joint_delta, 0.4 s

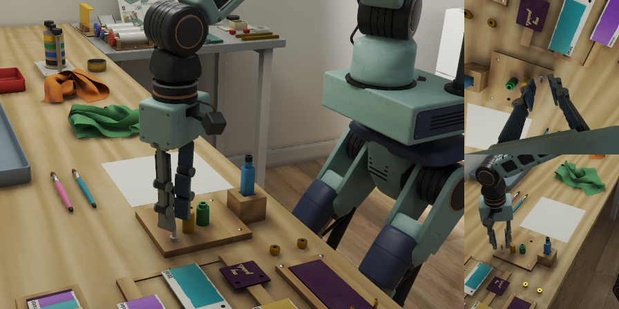R joints -29 49 -19 77 17 56 67, 601 180 65, 0 0 -100, 87 50 0, 30. Torso joints 326. Camera 963 935 520, -48 -78 -39, -86 51 4

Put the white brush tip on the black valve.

R505528507504506469495501
